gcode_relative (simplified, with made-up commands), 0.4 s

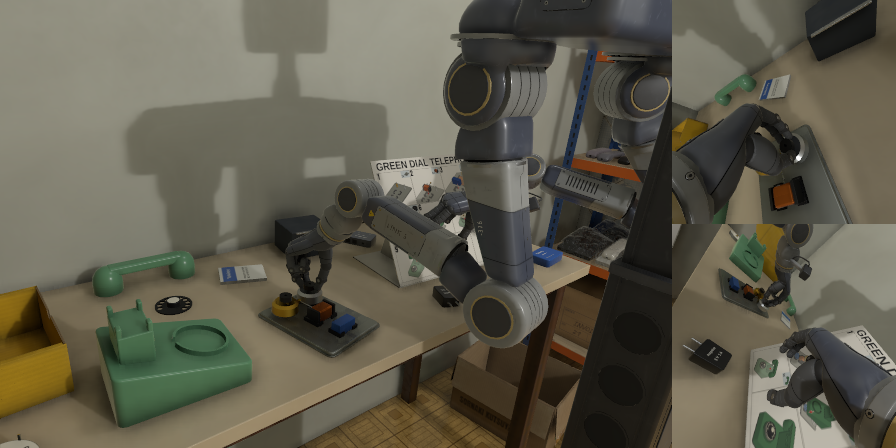R 330 -41 113, 30 20 -93, 36 88 30, 63, tips 14 7 125, 24 85 125, 6 86 126, -9 40 66, -21 39 59. L 398 274 52, -2 0 -100, -95 -32 2, 17, tips 16 -31 124, 24 -63 125, 6 -64 124, -10 -40 62, -21 -39 55. Base. Camera -301 748 489, 75 -57 -34, -59 -81 5

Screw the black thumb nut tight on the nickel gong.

T1 G91 G1 X0.0 Y0.0 Z0.0 A0.0 B0.0 C0.0 S63.4
T2 G91 G1 X-0.1 Y-0.2 Z0.2 A-0.4 B0.0 C-40.1 S2.3
T2 M100 (ring) 0.2 -0.4 -3.8
T2 M100 (little) -0.5 0.2 -1.3
